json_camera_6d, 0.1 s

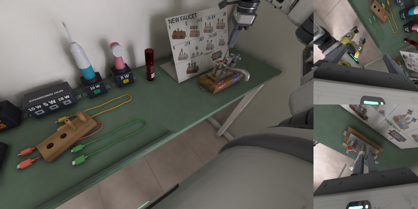R 329 -272 570, 0 64 77, 23 -74 63, 13. L -172 -101 -1, 0 64 77, 28 -74 61, 110. Base. Head -30 50. Camera 463, 0 -64 -77
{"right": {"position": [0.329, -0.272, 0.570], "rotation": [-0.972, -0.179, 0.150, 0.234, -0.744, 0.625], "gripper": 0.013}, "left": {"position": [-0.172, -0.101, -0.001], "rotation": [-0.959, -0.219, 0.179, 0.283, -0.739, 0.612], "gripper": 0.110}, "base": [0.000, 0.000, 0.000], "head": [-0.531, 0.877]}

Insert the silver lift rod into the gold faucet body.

{"right": {"position": [0.329, -0.266, 0.578], "rotation": [-0.972, -0.180, 0.150, 0.234, -0.744, 0.625], "gripper": 0.012}, "left": {"position": [-0.172, -0.102, -0.001], "rotation": [-0.959, -0.219, 0.179, 0.283, -0.739, 0.612], "gripper": 0.110}, "base": [0.000, 0.000, 0.000], "head": [-0.532, 0.877]}
